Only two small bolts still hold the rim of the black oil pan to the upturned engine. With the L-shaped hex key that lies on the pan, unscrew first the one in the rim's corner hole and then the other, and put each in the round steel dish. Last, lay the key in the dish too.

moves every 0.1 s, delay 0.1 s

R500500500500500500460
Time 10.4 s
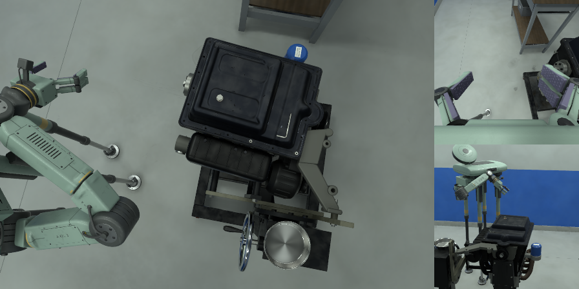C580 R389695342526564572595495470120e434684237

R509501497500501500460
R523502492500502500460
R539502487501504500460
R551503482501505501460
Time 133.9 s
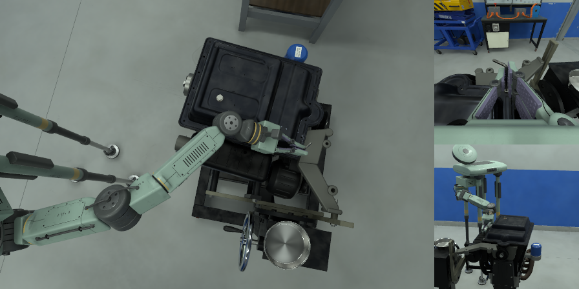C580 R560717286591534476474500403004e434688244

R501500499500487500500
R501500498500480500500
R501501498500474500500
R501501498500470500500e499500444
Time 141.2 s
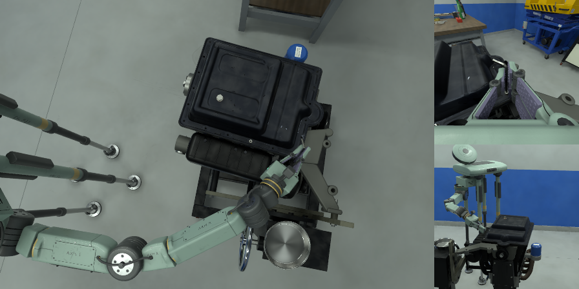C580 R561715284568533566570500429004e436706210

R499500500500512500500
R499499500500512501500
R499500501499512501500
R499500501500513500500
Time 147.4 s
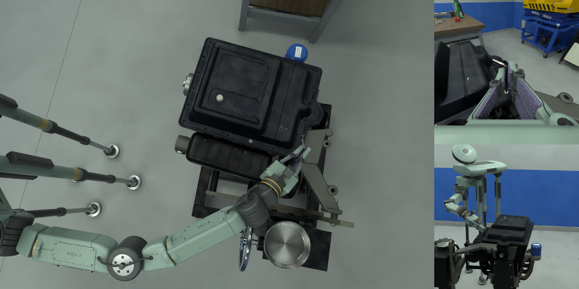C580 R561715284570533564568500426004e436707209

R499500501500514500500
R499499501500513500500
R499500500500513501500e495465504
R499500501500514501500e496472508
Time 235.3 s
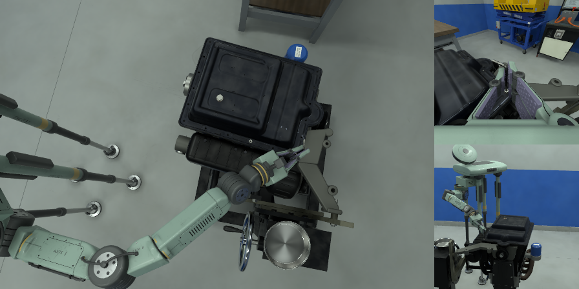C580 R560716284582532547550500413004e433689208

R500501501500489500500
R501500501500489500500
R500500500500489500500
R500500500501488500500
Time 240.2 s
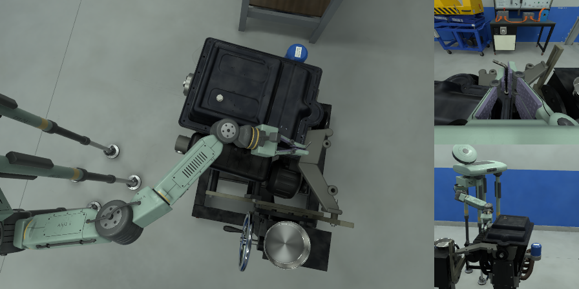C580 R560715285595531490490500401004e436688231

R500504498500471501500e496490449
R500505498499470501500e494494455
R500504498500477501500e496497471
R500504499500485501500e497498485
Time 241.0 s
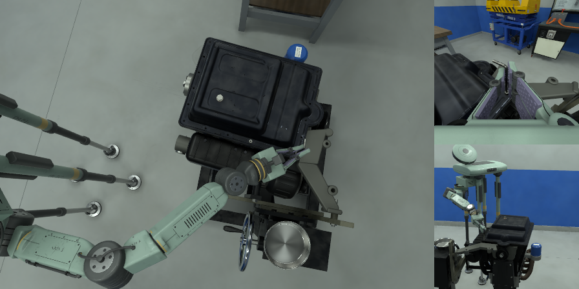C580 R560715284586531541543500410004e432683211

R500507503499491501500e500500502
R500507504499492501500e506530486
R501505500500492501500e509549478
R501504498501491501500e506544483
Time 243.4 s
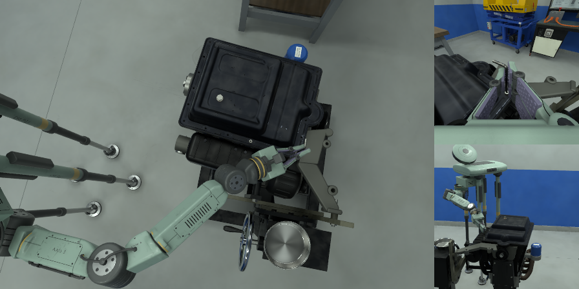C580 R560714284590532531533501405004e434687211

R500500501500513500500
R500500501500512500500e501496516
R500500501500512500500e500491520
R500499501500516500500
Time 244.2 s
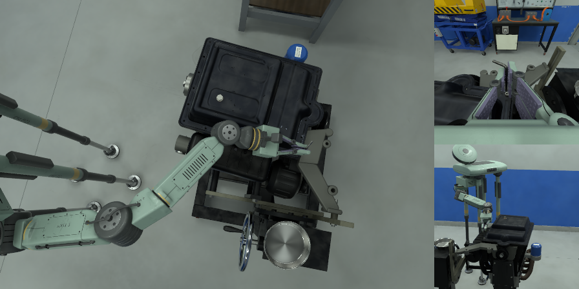C580 R561714286592532479478500403004e435690240

R499501499500505500500
R500500500
hold
hold
R500500500
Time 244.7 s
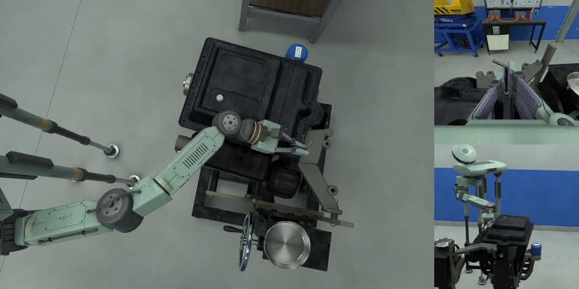C580 R560714286591532475473500404004e435691243

Re501505501
Re502507498
Re503510497
R501502499
R501503500
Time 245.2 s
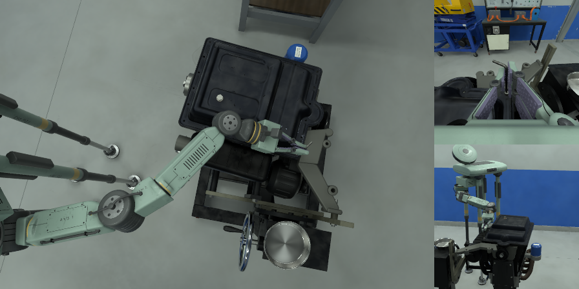C580 R560714285591532475473500404004e436693242

R500505501500501500500
R500505501
R500504500500500500500
R500504500500498500500
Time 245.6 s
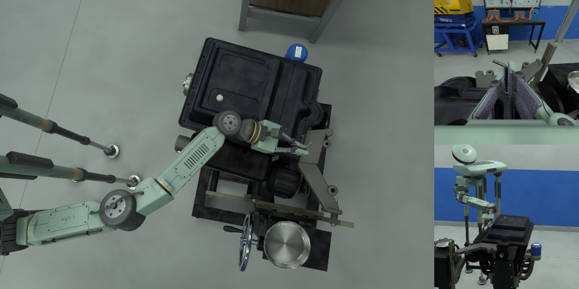C580 R560715286591531474472500404004e436694243

R500504499500494501500
R500504499500489501500
R501504498500483501500
R501504498500476501500
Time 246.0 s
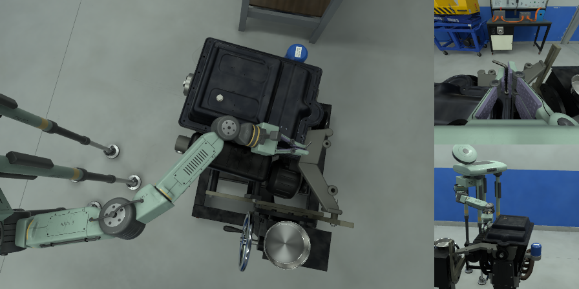C580 R560715285594531485484500401004e436692231

R500505498500471501500
R500505498500469501500e497505449
R500505498499473501500
R500505498499479501500
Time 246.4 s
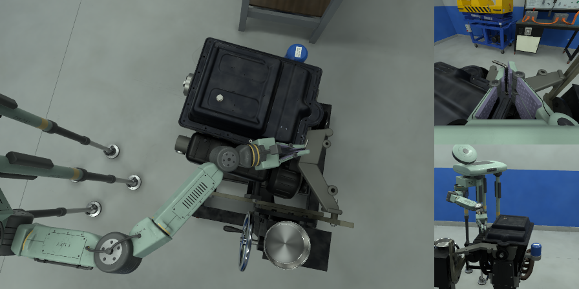C580 R560715285592531523524501403004e435692211

R500505499499483501500e497499487
R500505499499484501500e498501491
R500505498499485501500e500507493
R501504498499488501500
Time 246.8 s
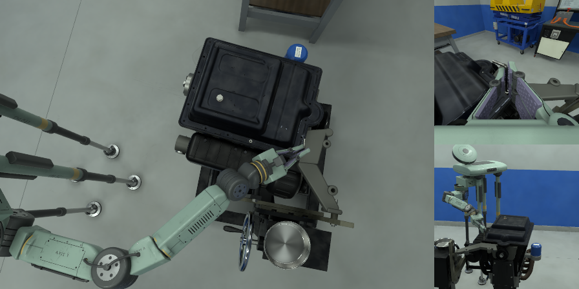C580 R560715284583531546548500412004e434693206

R501504498500488500500
R502503499500488500500
R502503498500488500500
R502503499499486500500
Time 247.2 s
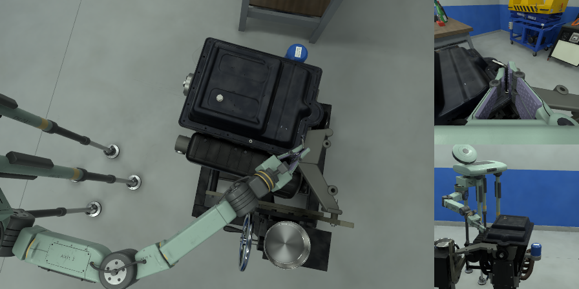C580 R561715284574532560563501422004e436705206

R501503499500487500500
R500499500
R499494500500500499500
R499493501500506499500
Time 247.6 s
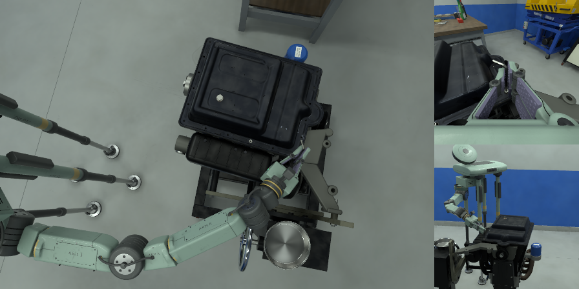C580 R561716283565532569573500431004e437709210

R500497501500510500500
R500500501500512500500
R499499501500513500500
R498499501500512500500
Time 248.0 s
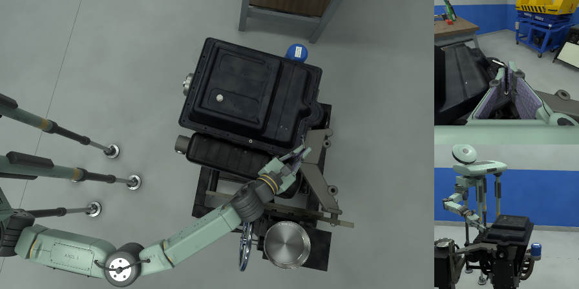C580 R561714284574532559562500422004e435700206

R499500500500512501500e494463504
R499501500500512501500e496469509
R499500501500513501500
R500500501501514501500
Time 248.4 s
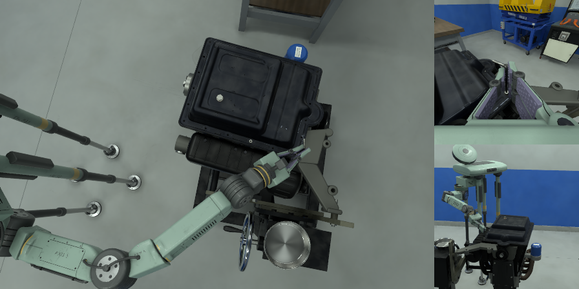C580 R560714284583532545548499412004e433688208

R501499501501514500500
R501499501501514500500
R500499501500514500500
R500500501500514500500e502499516
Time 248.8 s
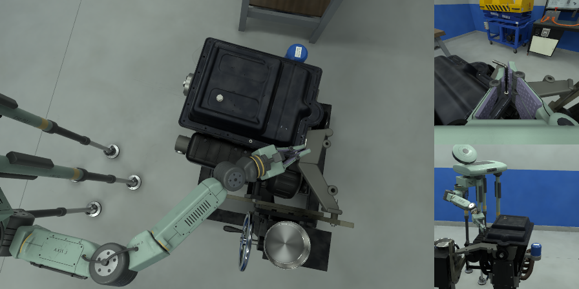C580 R560714284591532527529500404004e434689212

R500500501500514500500e501494520
R500500501500516500500e501493527
R501500502500526500500
R501500502499534500500e501508572
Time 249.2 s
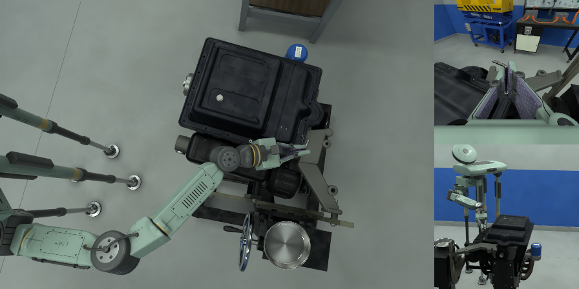C580 R560714285595532506506501400004e435688225

R499501504499528500500
R498499502500515500500
R499501498500506500500
hold
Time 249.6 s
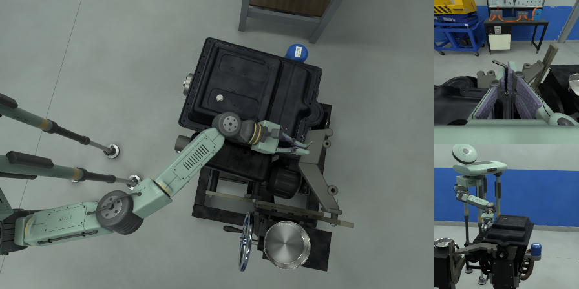C580 R560714285591532475473500404004e435691243

R500501501
R500500501
hold
R500502500
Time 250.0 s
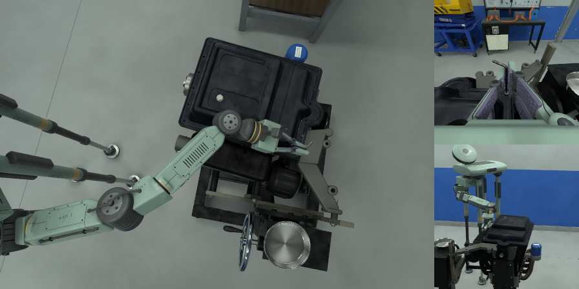C580 R560714286591532474472500404004e435691244

R500504500
R500505500
R500504500
R500504500500499500500
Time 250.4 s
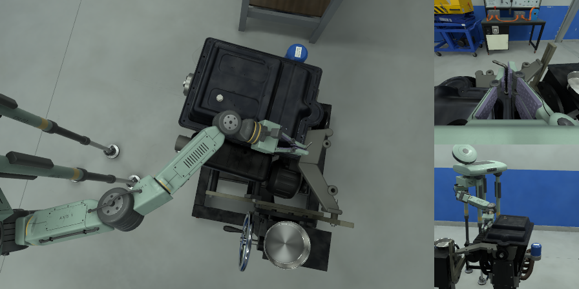C580 R560715286591532474473500404004e435692243

R500504500500497500500
R500501500500493500500
R501501499501488500500
R501501499501480500500
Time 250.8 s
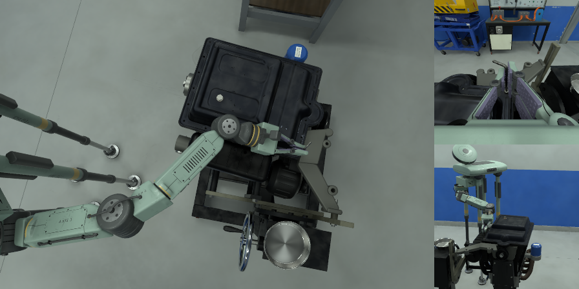C580 R560716285593532483482500402004e436690235

R500501499500474500500e498486449
R500501499500471500500
R500501499500471500500
R500501499500477500500
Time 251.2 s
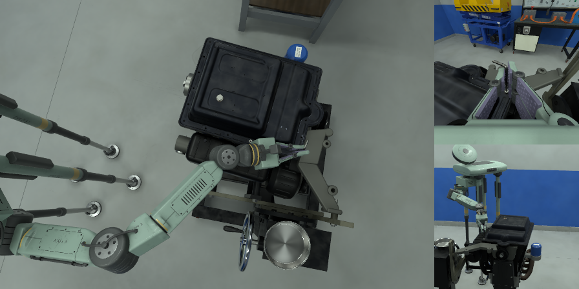C580 R560716284592532521522501403004e434686215

R500501500500485500500
R500501501499489500500
R499501501499490500500e496489500
R499503501500489501500
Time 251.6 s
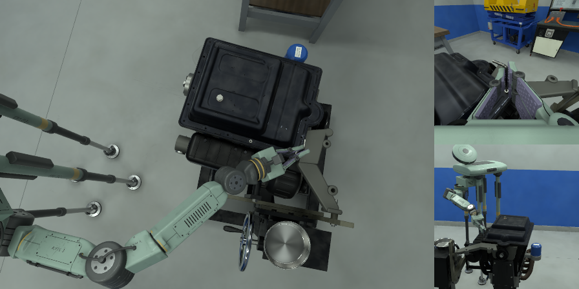C580 R560716284587531539541500409004e433684211

R501503502500490500500e495479516
R502503502500492499500e494475528
R501501501500492500500
R500499501500491501500e497490520
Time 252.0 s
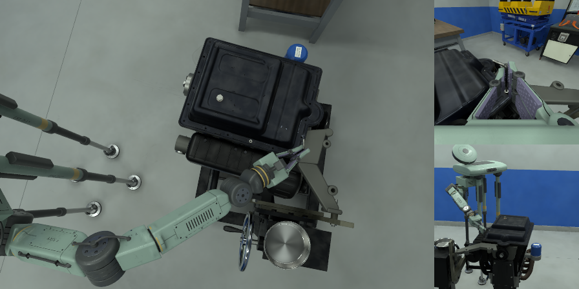C580 R560716284580530551554500416004e430674221

R500500500500492501500e502504503
R500500500500492501500e503509497
R500500500500492501500
R500500500500490501500
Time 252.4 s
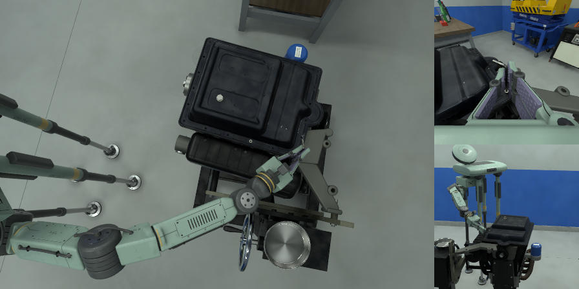C580 R561716284573531561564500423004e431676221

R500500500500488500500
R500498500500490500500
R500495500
R500493501500509500500
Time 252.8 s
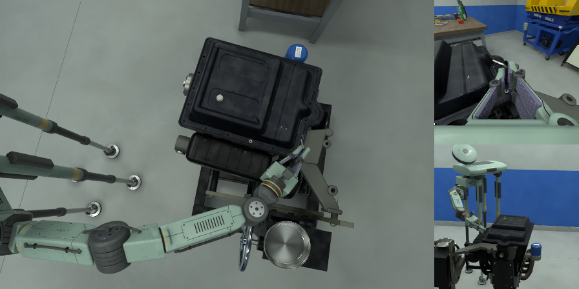C580 R561716284564531570574500432004e434683223

R499492502501523500500
R498494502500531500500
R499500502499534501500e495489497
R499501501499536501500e500498513
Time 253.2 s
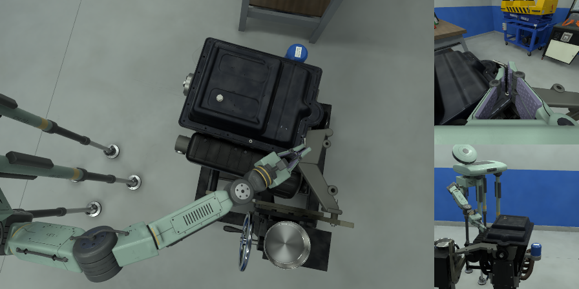C580 R561714285586532540542501409004e430673220

R499499502500538500500
R500498504500539499500e508520546
R500499504500540499500e511538556
R500501500500530500500e508538548
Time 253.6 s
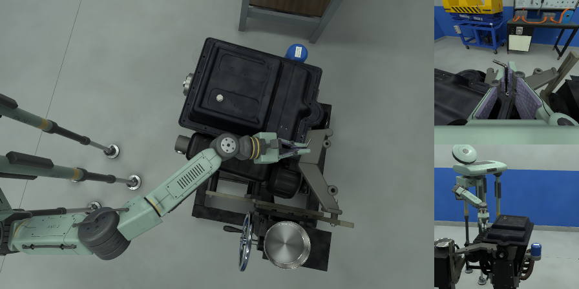C580 R561713286594531489488501401004e433681237

R499502499499517500500
R499500498499507500500
hold
hold
